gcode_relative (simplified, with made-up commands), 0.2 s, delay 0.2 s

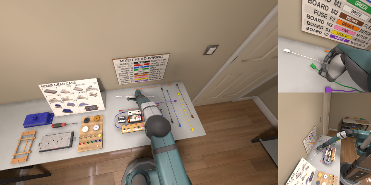R -25 732 56, -32 12 -94, 35 94 0, 2, tips 18 35 106, 18 59 108, 6 43 74. Base. Head 82 58. Camera -51 242 930, 7 52 -85, 99 -14 0

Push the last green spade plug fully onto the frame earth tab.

G91 G1 X-4.0 Y1.8 Z-14.4 A0.0 B-0.1 C0.4 S1.3
